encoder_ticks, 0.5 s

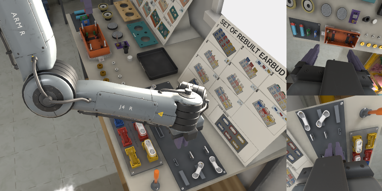R joints -4 21 13 76 -62 -66 137, 355 -415 829, 0 0 -100, -100 0 0, 12. L joints -33 -1 2 126 11 -93 -13, 240 270 945, 0 0 -100, 0 -100 0, 94. Torso joints 626. Base. Camera 87 -785 1552, 24 61 -75, 93 -36 0
2007,2289,2199,2918,1344,1302,3604,12,1668,2041,2069,3482,2171,994,1903,94,626,0,0,2048

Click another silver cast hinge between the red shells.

2081,2332,2154,2772,1436,1367,3508,12,1668,2041,2069,3482,2171,993,1903,94,626,0,0,2048
